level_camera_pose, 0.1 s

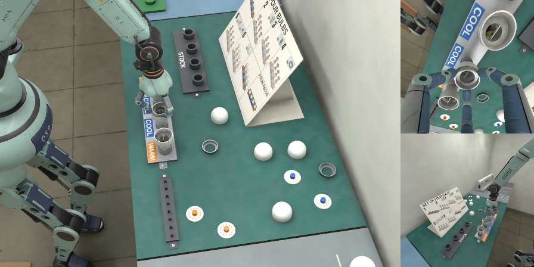R -146 1167 1023, 4 100 -1, 99 -3 15, 46, tips 0 -31 146, 27 15 146, -27 15 146. Base. Camera 1265, -2 78 62, 100 2 0
R463792506504600499599497515046t500500500i500500500m500500500 B500500500

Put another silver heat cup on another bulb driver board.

R463792506504600499599496515054t500496500i503501500m496502500
